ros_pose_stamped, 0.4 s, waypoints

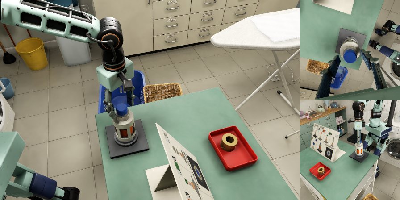R 466 221 1046, -1 1 -100, -69 -73 0, 69. Camera 588 -320 1652, -3 69 -73, 100 2 -2
pose: {position: {x: 0.4663, y: 0.2209, z: 1.0461}, orientation: {x: -0.929, y: 0.370, z: 0.004, w: 0.002}}
gripper: {position: 0.0690}

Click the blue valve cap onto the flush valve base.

pose: {position: {x: 0.4664, y: 0.2207, z: 1.0593}, orientation: {x: -0.929, y: 0.370, z: 0.004, w: 0.002}}
gripper: {position: 0.0899}
